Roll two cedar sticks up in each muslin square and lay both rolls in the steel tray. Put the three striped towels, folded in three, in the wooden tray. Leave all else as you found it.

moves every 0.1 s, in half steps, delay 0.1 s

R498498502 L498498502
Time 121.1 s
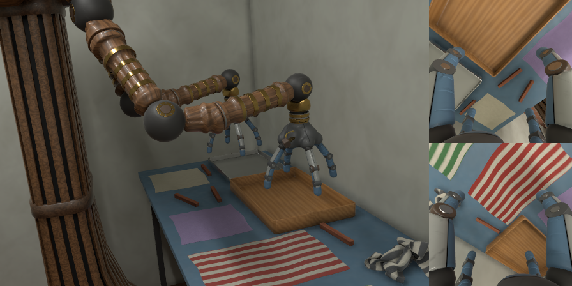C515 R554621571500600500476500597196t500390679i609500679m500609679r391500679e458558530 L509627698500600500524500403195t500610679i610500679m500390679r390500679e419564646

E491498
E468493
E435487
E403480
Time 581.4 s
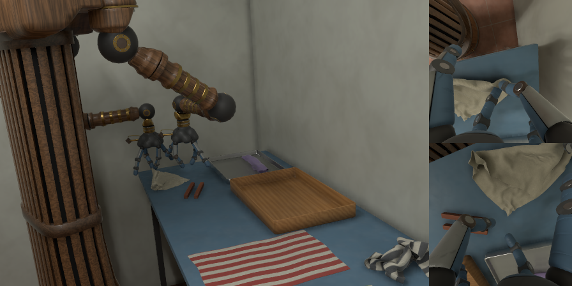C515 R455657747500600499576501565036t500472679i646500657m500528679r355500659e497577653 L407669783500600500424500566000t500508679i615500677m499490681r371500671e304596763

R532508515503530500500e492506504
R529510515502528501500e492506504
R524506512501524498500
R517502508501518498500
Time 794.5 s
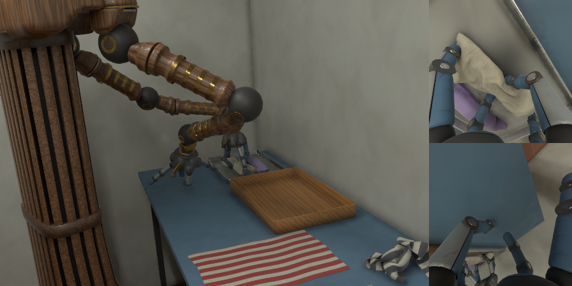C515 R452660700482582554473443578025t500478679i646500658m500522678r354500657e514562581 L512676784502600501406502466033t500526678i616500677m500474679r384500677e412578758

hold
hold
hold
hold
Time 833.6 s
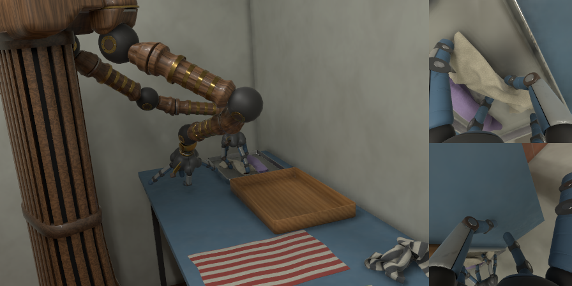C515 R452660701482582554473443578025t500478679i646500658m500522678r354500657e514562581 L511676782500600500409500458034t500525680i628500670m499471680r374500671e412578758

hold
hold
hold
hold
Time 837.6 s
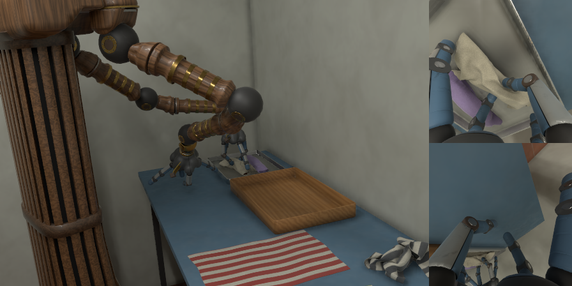C515 R452660701482582554473443578025t500478679i646500658m500522678r354500657e514562581 L511672782500600500409500458018t500519677i626500671m500482676r374500671e411579760

L496486499
L496482499
L494482498500502500500
L494482498
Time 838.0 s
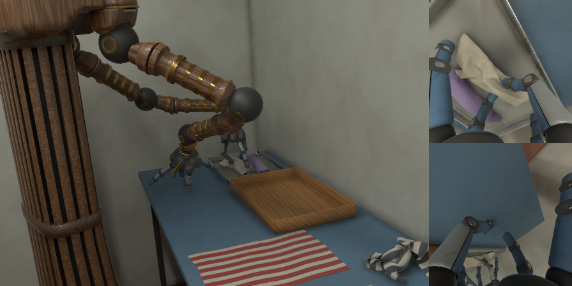C515 R452660701482582554473443578025t500478679i646500658m500522678r354500657e514562581 L510669782500600501409500458018t500519677i626500671m500482676r374500671e409579761

L494482501498502499500
L494480501
L494480501500502500500
L496482499
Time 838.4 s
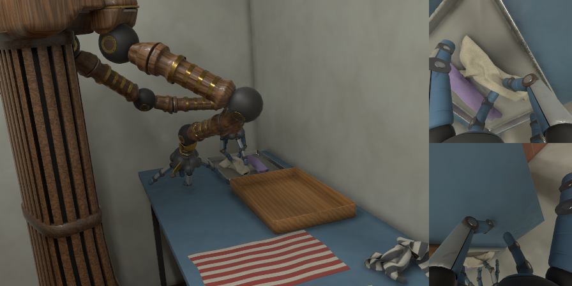C515 R452660701482582554473443578025t500478679i646500658m500522678r354500657e514562581 L510665782500600500408500460017t500519677i626500671m500482676r374500671e407580762

L496486499t500502502i520500486m500496503r480500486
L496488499t500499502m500499503
L496492502500502500500m500500502
Lt500496501i504500496m500504501
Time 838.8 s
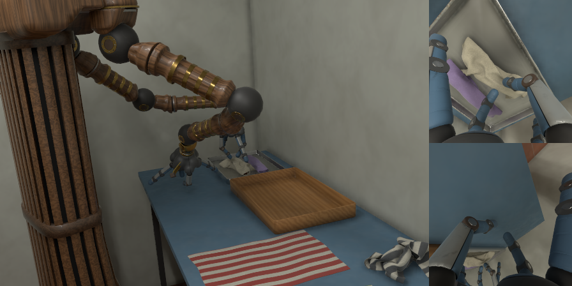C515 R452660701482582554473443578025t500478679i646500658m500522678r354500657e514562581 L510662782500600500408500461020t500519679i644500659m500479679r356500660e407580763

Lt500495500m500505500
Lt500495500m500505500
Lt500494500m500506500
Lt500495500m500506500
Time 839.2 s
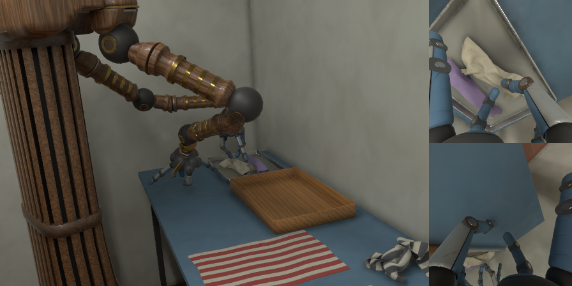C515 R452660701482582554473443578025t500478679i646500658m500522678r354500657e514562581 L510662782500600500408500461009t500513679i642500661m500484679r354500658e407580763

Lt500495500m500506500
R500498500t500497500m500502500 L496498502500502500500t500506500i503500497m500496499
R507496503500498497500 L495496503500510500500t500515501m500489499
R515492507498494496500 L491494505501518498500t500517500i503500497m500484500
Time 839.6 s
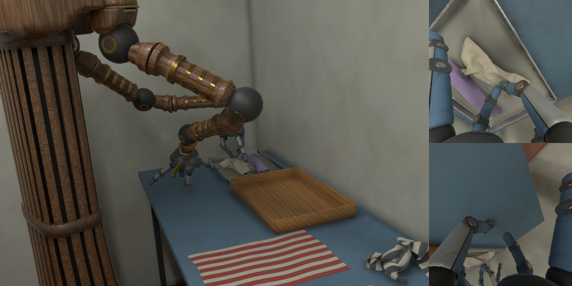C515 R452660701482582554473443578027t500477679i646500658m500523678r354500657e515561581 L509662782500600500407500463006t500513679i641500662m500487679r354500658e407580763

R522488510498492493500 L488492508501524498500i503500497
R531486512498490490500 L488492511501530498500i506500495
R531488512496490492500 L487492513501532498500
R531488512498490493500 L486492512500532500500i505500496
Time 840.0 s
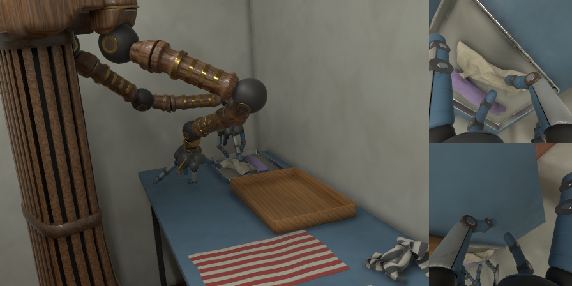C515 R459657703483584551464447576030t500475679i646500658m500524678r354500657e521552589 L507661785501600501401502486034t500527679i643500660m500473679r354500658e403580766

R531486512499490492500 L487492510500532500500i503500497
R531486509498490490500 L487490510501530498500
R531486509496490492500 L487490510501530498500
R530486511498490493500 L487492513500532500500
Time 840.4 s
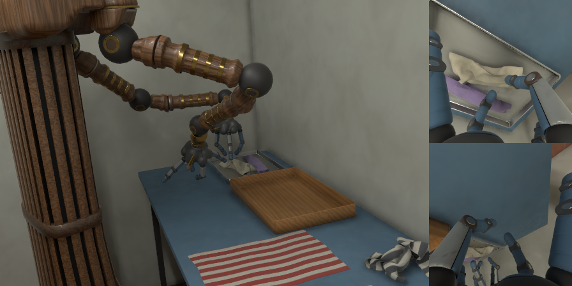C515 R466655705484586549456450574030t500475679i646500658m500524678r354500657e526541596 L505659787502600502400502507034t500527679i646500658m500473679r354500658e400581768

R531488512498490493500 L487492513500532500500
R532488511498490490500 L487492510501532498500
R532486511498492490500 L487492510501530498500e492490517
R530486511496492492500 L487492510501530498500
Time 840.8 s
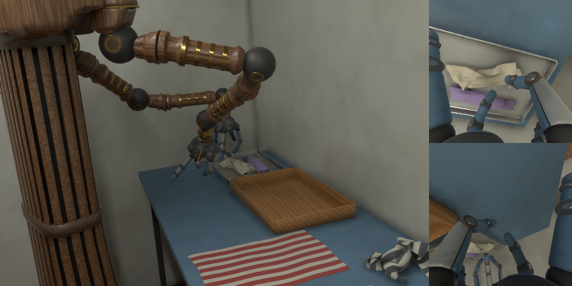C515 R475652708486588546446455571030t500475679i646500658m500524678r354500657e529530603 L503658790503600502406502535034t500527679i646500657m500473679r354500658e397580772

R531488512498490493500 L487490513501532498500
R531490512499490492500 L487492513500532500500
R531492512498490490500 L488492511500530500500
R530492514496490492500e503444557 L488492511501530498500
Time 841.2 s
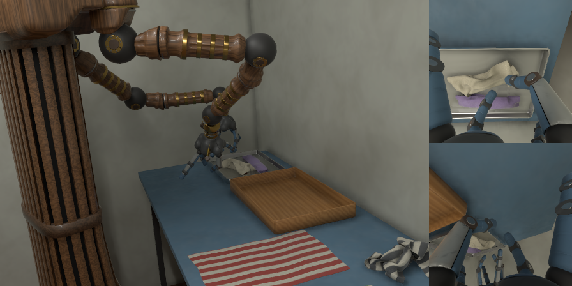C515 R481650710488589544439459568030t500475679i646500658m500524678r354500657e530520611 L501656793504600502416503555034t500527679i646500657m500473679r354500658e394579775

R530492514496490492500 L490494512501532498500
R530494514496490492500 L491496511501532498500
R532496515498488493500 L494498508503530500500
R532498515501486493500e495472542 L496498505503530500500
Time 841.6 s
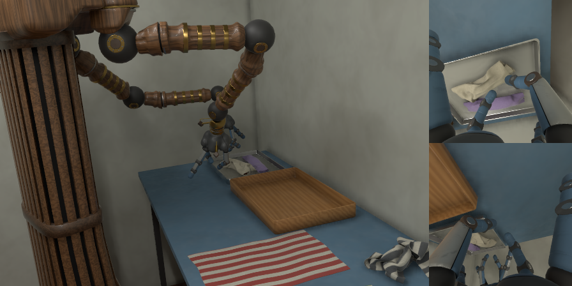C515 R489649714490591541432464564030t500475679i646500658m500524678r354500657e530510621 L500656795506600502433503574034t500527679i646500657m500473679r354500658e392578777

R533498516501486493500e495482532 L497498503502532501500
R532500518498484493500e495486532 L496498502502532501500
R532500521498484493500e494484536 L497498503503530500500
R531502522501486493500e492486542 L499498504501530498500
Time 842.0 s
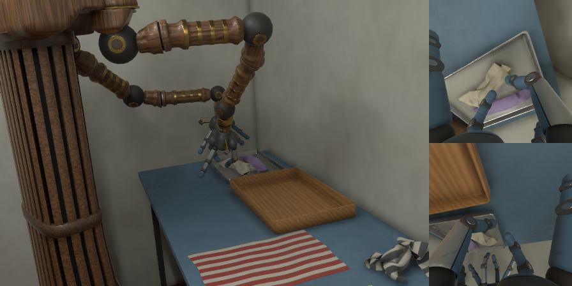C515 R498649719490592539422469554030t500475679i646500658m500524678r354500657e529506627 L500656796506600502456501590034t500527679i646500657m500473679r354500658e392576779

R532504521501486493500e492482542 L496500505501532498500
R531504519499486494500e491486544 L495500503503532500500
R531504522499486492500e490490541 L497498503503530500500
R531506519499486492500e489496542 L499502502503530500500
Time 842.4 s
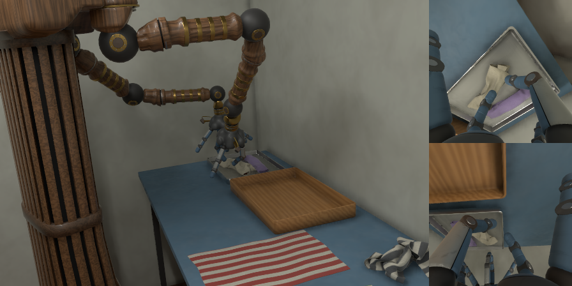C515 R505650723490592538416472546030t500475679i646500658m500524678r354500657e528504634 L499656797506600502476499597034t500527679i646500657m500473679r354500658e392575780

R531504522501486493500e493502528 L500498503503532500500
R531504522501484493500e497516513 L499498504503532500500
R529506521499484494500e503536497 L497500503503532500500e509488505
R529504521499486494500e507548482 L499500502501532498500
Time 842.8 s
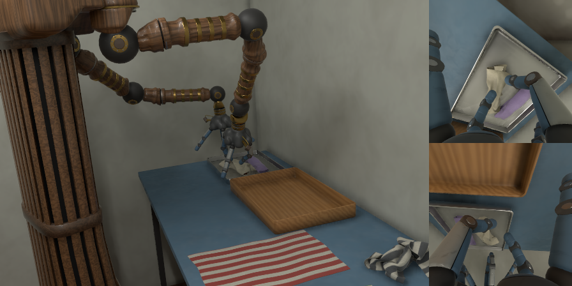C515 R513652729490593536409477534030t500475679i646500658m500524678r354500657e527506637 L500657798507600503505497600034t500527679i646500657m500473679r354500658e391573782

R531504519499486492500e506556477 L500498503501530498500e508494499
R531506519499486492500e503562477 L497502503503530500500e512488502
R532504521501486493500e501560483 L497500503503532500500
R532504521501486493500e498560486 L498498506503532500500
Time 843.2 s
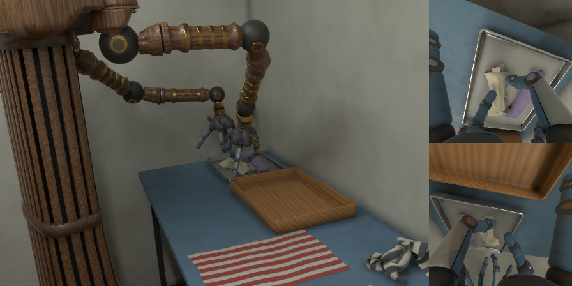C515 R520653733491594534405482525030t500475679i646500658m500524678r354500657e528517632 L500657799508600503526495596034t500527679i646500657m500473679r354500658e391571783

R531504522501486493500e495556496 L497500503503530500500
R528504520501488493500e494540508 L497500503503528500500
R522502515501490493500 L497500503500522500500
R512500510501494496500 L499498502500514500500
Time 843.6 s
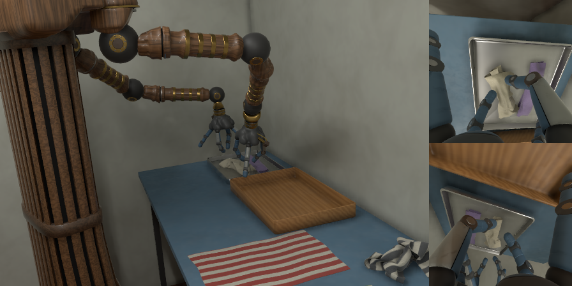C515 R527655738491594533402486514030t500475679i646500658m500524678r354500657e528525631 L500657800508600503547494588034t500527679i646500657m500473679r354500658e391570784

R505498504
L497498497
hold
R498498499
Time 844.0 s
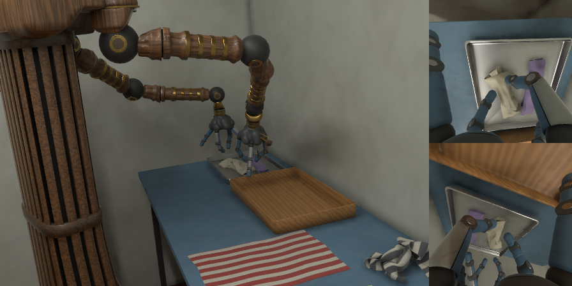C515 R528655739492594533402487513030t500475679i646500658m500524678r354500657e527525631 L500657800508600502551494586034t500527679i646500657m500473679r354500658e391570784

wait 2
L498498499
L500498497
hold
L498498499
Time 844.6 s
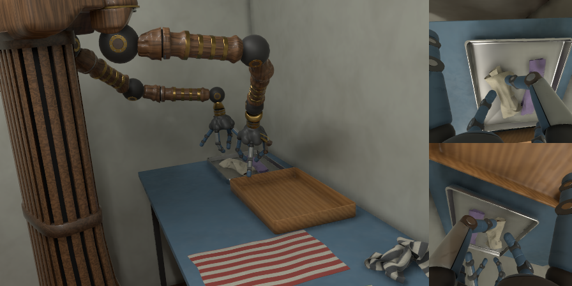C515 R528655739492594533402487513030t500475679i646500658m500524678r354500657e527525632 L500658800508600502551494586034t500527679i646500657m500473679r354500658e392570784

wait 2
R498500506500504500500 L494496501500496500500
R497500513497512500500 L490496502498492499500
R497500520493520502500 L485496506498484499500
R496502527492526504500 L481494511498478499500
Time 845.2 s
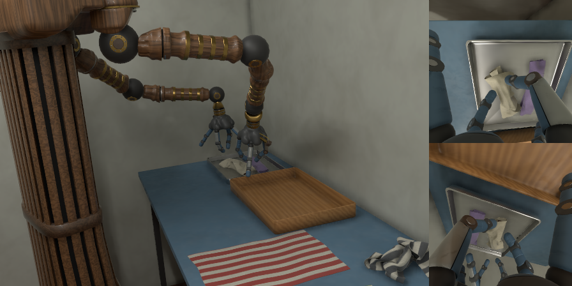C515 R528655741494595532403487519030t500475679i646500658m500524678r354500657e527525636 L499657801509600502547494588034t500527679i646500657m500473679r354500658e390570785

R495502532492530504500e485528534 L480494509498478499500
R496502530493530502500 L480494509497478500500
R496504530493530502500 L481494508497476500500
R498504532492530504500 L482492509498476499500
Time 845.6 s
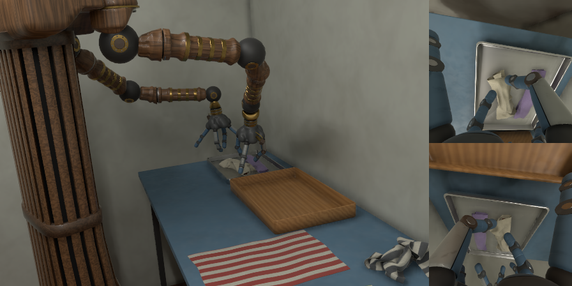C515 R528656748497596527410486542030t500475679i646500658m500524678r354500657e524528644 L495656803509600502530496595034t500527679i646500657m500473679r354500658e386572785

R496504530492530504500 L481494508498476499500
R497506529493530502500 L481496508499476502500
R498508532493530502500e472514557 L482496506499476502500
R498510532492530501500 L488498506497476500500
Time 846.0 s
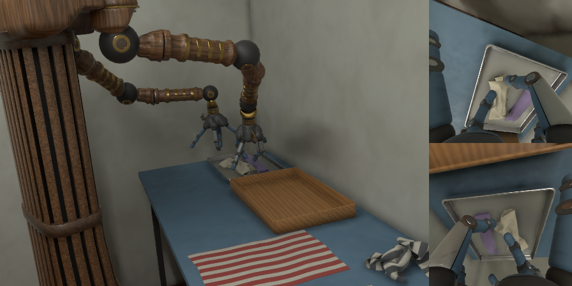C515 R528658756500598521425486565030t500475679i646500658m500524678r354500657e519530654 L491655806509600502509497600034t500527679i646500657m500473679r354500658e382574785

R499512533493530499500 L489500504497474500500
R499516533493532499500 L490502502498474499500
R499516533493530499500 L490502502498474499500
R499518530493530499500 L490500502497476500500
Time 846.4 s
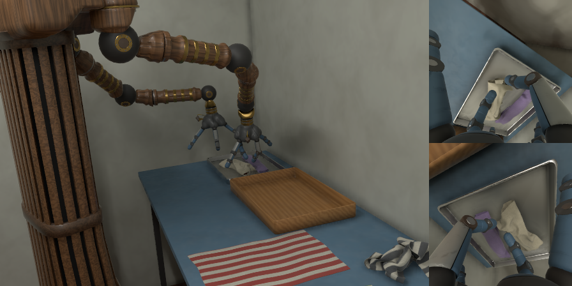C515 R528662763503599515441490580030t500475679i646500658m500524678r354500657e512535666 L489656807509600502491499600034t500527679i646500657m500473679r354500658e380577784

R500514526494526501500 L493498502498480499500
R499510517496518499500 L494500501500484500500
R499504507498510499500 L497500497500490500500
R497500500 L498498496e510492503
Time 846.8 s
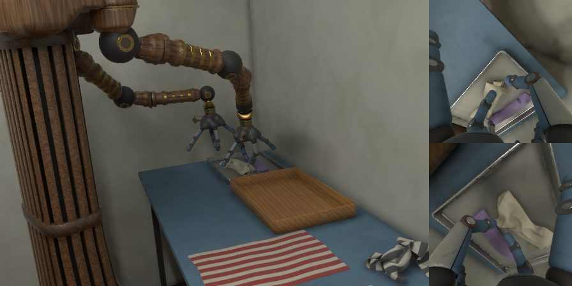C515 R529665768505599510456493590030t500475679i646500658m500524678r354500657e505540673 L488656808509600502476500597034t500527679i646500657m500473679r354500658e380578783

hold
hold
hold
hold
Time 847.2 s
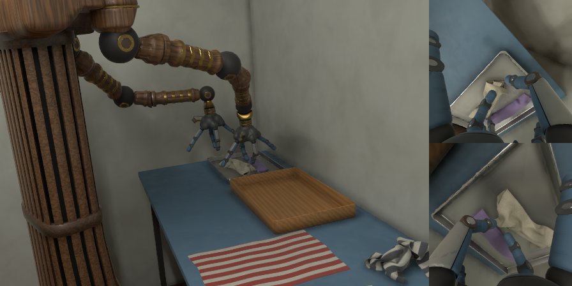C515 R529665768505599510456493590030t500475679i646500658m500524678r354500657e505540673 L488656808509600502476500597034t500527679i646500657m500473679r354500658e379577784

R500496497
R501496496
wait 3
R498502496500502500500
R498506496500504500500
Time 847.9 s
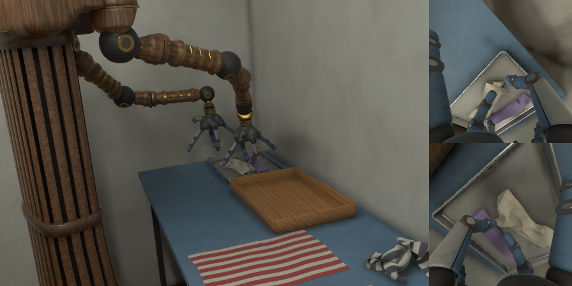C515 R529665768505599510456493590030t500475679i646500658m500524678r354500657e505540673 L488656808509600502476500597034t500527679i646500657m500473679r354500658e379577784

R498512496500506500500
R498516496500508500500e479520519
R497518497500508500500
R498516499500508500500
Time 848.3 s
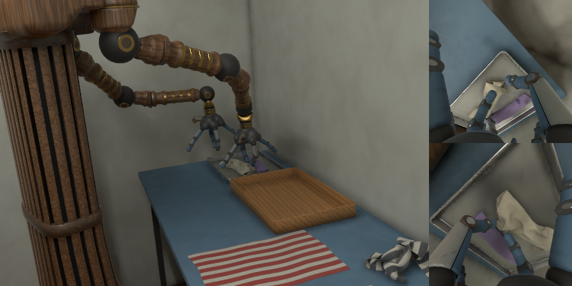C515 R529669768505599509461494592030t500475679i646500658m500524678r354500657e503542675 L488656808509600502476500597034t500527679i646500657m500473679r354500658e379577784

R498518496500510500500
R498516496500510500500
R500512497500506500500
R498508496500504500500
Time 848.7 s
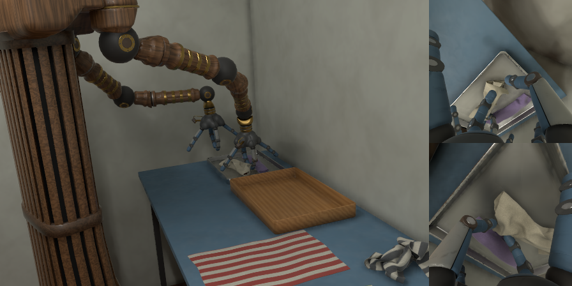C515 R529673768505600508468494594030t500475679i646500658m500524678r354500657e500546677 L488656808509600502476500597034t500527679i646500657m500473679r354500658e379577784

hold
hold
hold
Rt500503500m500498500
Rt500505500m500496500
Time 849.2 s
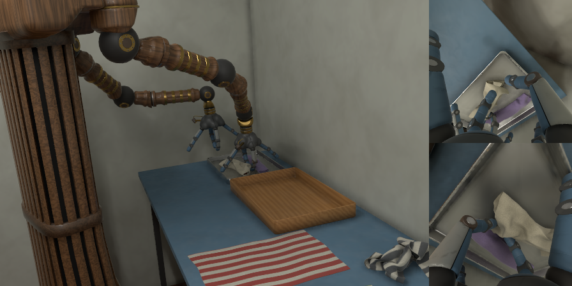C515 R529674768505600508469494595029t500475679i646500658m500524678r354500657e500547677 L488656808509600502476500597034t500527679i646500657m500473679r354500658e379577784

Rt500505500
Rt500505500m500496500
Rt500505500m500496500
Rt500505500m500496500
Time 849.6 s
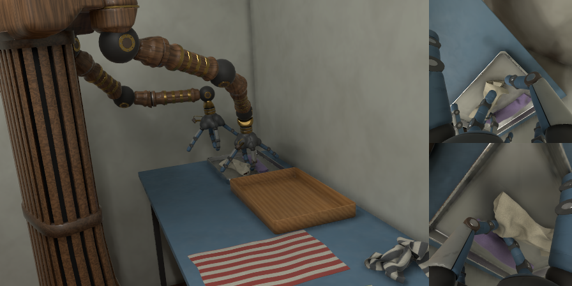C515 R529674768505600508469494595019t500482679i646500658m500520679r354500657e500547677 L488656808509600502476500597034t500527679i646500657m500473679r354500658e379577784

Rt500505500m500495500
Rt500505500m500495500
Rt500505500m500495500
Rt500505500m500495500
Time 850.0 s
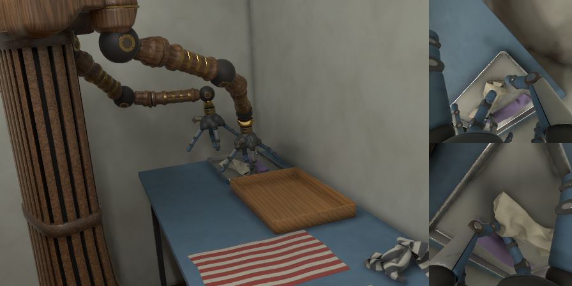C515 R529674768505600508469494595005t500489679i646500658m500514679r354500657e500547677 L488656808509600502476500597034t500527679i646500657m500473679r354500658e379577784

Rt500505500m500495500
Rt500505500m500494500
Rt500506501m500493500
Rt500507500m500491500
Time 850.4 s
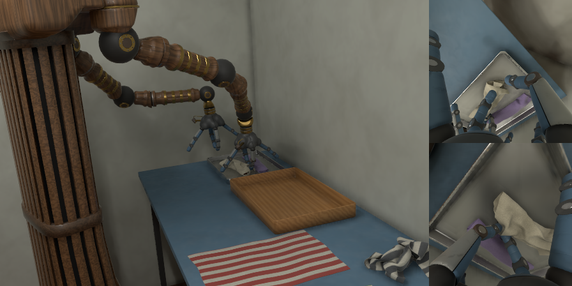C515 R529674768505600508469494595000t500492681i646500658m500511681r354500657e500547677 L488656808509600502476500597034t500527679i646500657m500473679r354500658e379577784

Rm500490498
Rt500513494i497500502m500483491r503500503
Rt500517491i493500506m500478487r506500505
Ri492500506m500478488r508500506
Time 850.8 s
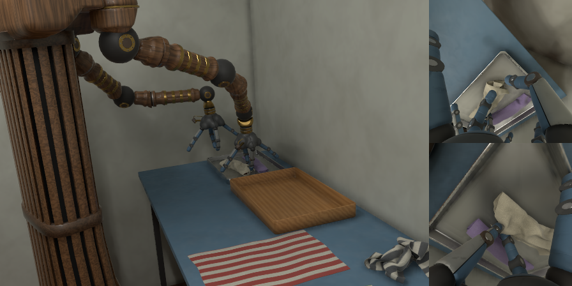C515 R529674768505600508469494595000t500493683i644500659m500511683r356500659e500547677 L488656808509600502476500597034t500527679i646500657m500473679r354500658e379577784

Ri492500506r508500506
Ri492500506r508500506
R500500497t500519490i492500506m500474485r508500505
Ri492500505r508500505
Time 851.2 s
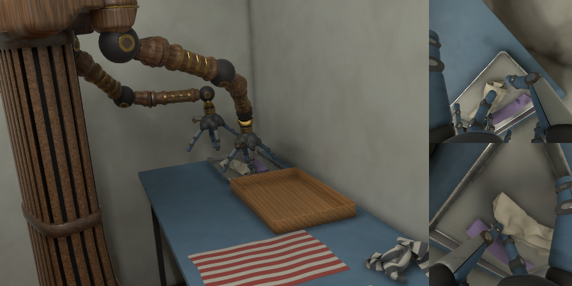C515 R529674768505600508469494595000t500493682i636500665m500511684r366500666e499547677 L488656808509600502476500597034t500527679i646500657m500473679r354500658e379577784

Ri492500505r508500505
Ri492500505r507500504
Ri492500505r507500504
Ri491500505r507500504
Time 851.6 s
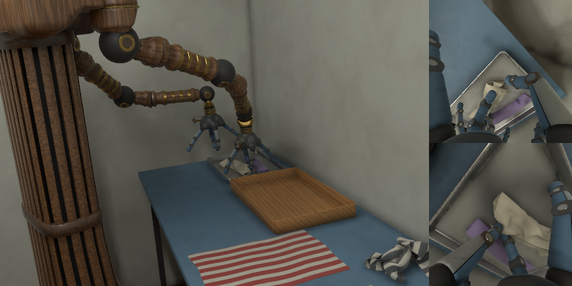C515 R529674768505600508469494595000t500493682i627500671m500511684r375500672e499547677 L488656808509600502476500597034t500527679i646500657m500473679r354500658e379577784

Ri491500504r506500503
Ri493500503r506500503
hold
hold
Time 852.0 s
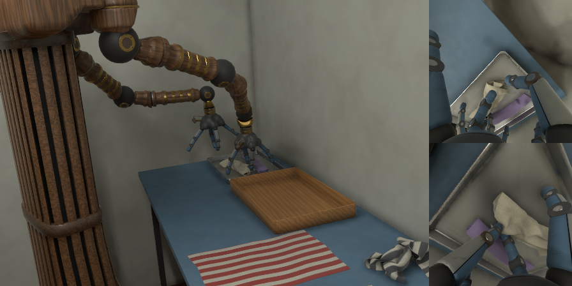C515 R529674768505600508469494595000t500493682i616500676m500511684r383500676e499547677 L488656808509600502476500597034t500527679i646500657m500473679r354500658e379577784

hold
hold
R495490496
R494482495t500518491m500475486
R492474494
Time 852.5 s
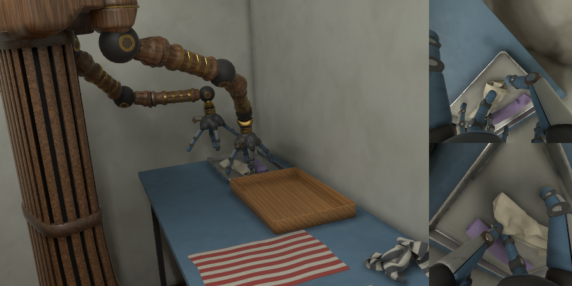C515 R528672768505600508469494595000t500493682i616500677m500511684r384500677e501545676 L488656808509600502476500597034t500527679i646500657m500473679r354500658e379577784

R488468493m500476487
R486466492503500500500t500517491
R485470490506500499500m500477487e519472489
R483472486508498499500
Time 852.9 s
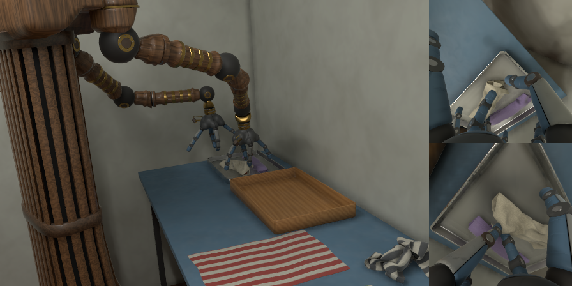C515 R526667767506599510469492595000t500493682i616500677m500511684r384500677e506538673 L488656808509600502476500597034t500527679i646500657m500473679r354500658e379577784

R480472484511498499500
R478474482513498500500m500476487e530486463
R479476481513498500500t500518491m500475486e529498454
R479476481513500500500t500520489m500472484e526496454
